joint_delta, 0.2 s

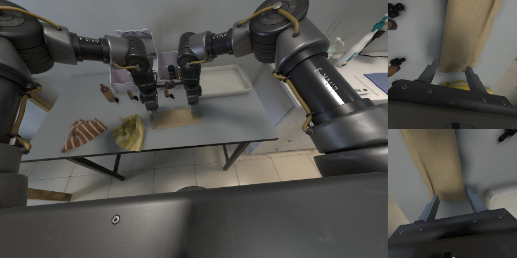R joints 102 -2 -120 76 -63 19 74, 571 -35 58, 0 0 -100, 100 8 0, 66. L joints 104 14 -120 91 -63 13 81, 554 143 57, 0 0 -100, -100 -9 0, 66. Torso joints 628. Base. Head -5 58. Camera 119 -6 559, 53 -5 -85, -9 -100 0

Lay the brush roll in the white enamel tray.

R504523496506499502482499 L505525495505498501479501 E500500
